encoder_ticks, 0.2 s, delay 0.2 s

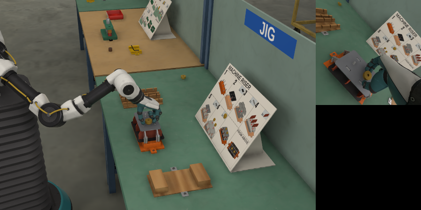R joints 41 44 81 45 -84 -9, 562 -509 99, -1 -1 -100, 100 5 -1, 31, tips 15 24 124, 24 70 125, 7 70 125, -10 40 65, -21 40 59. Torso joints 305. Base. Camera -2 -1754 960, 38 78 -50, 90 -43 1
2510,2546,2974,2565,1090,1946,31,15,24,124,24,70,125,7,70,125,-10,40,65,-21,40,59,305,0,0,2048

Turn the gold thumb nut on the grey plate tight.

2682,2530,2724,2720,969,1469,31,15,23,124,24,69,125,7,70,125,-10,40,66,-21,40,59,305,0,0,2048
